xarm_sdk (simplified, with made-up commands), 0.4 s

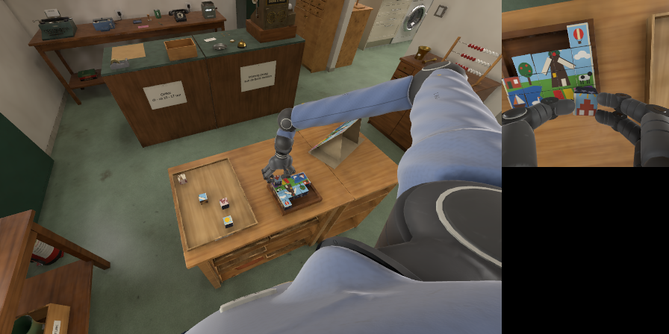R 615 -458 107, 1 0 -100, 30 95 1, 32, tips 0 -28 159, 15 27 160, -15 27 160. Base. Head -28 50. Camera 125 -46 959, 56 -30 -77, -47 -88 0
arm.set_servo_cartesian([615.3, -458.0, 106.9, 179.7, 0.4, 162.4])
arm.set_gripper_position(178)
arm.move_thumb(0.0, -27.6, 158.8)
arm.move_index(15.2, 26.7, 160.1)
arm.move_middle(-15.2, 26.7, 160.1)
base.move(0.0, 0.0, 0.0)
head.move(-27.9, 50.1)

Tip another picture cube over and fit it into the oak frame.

arm.set_servo_cartesian([550.7, -556.9, 107.0, 179.8, 0.3, 169.6])
arm.set_gripper_position(96)
arm.move_thumb(0.0, -20.8, 155.8)
arm.move_index(15.2, 21.6, 157.9)
arm.move_middle(-15.2, 21.6, 157.9)
